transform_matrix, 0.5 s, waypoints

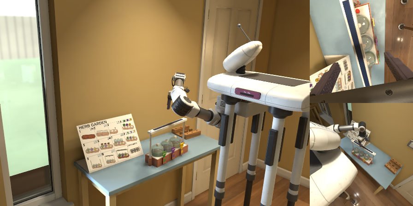R 573 100 342, 14 2 -99, -98 -15 -14, 90. Base. Camera -710 1349 900, 74 -62 -28, -64 -77 3
matrix: 0.147 -0.980 0.137 0.573 -0.989 -0.146 0.019 0.100 0.001 -0.138 -0.990 0.342; gripper: 0.090
base: 0.000 0.000 0.000

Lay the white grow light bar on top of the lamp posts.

done
